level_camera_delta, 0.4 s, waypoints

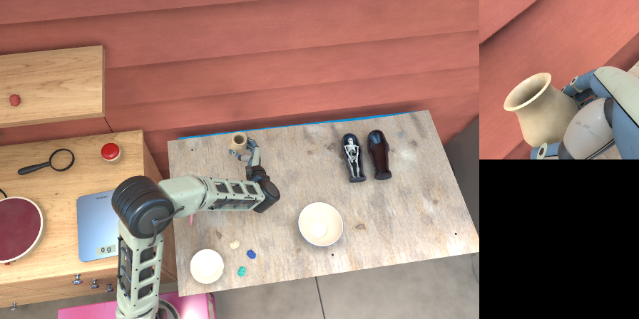R 14 1142 545, -76 28 59, 63 8 77, 52, tips 14 9 105, 18 74 105, 3 73 105, -11 71 102, -23 69 92. Camera 2026, 2 92 40, 100 -2 0

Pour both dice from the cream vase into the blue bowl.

R542474455496521528486t504544483i500472496m501486497r501494499l500500500
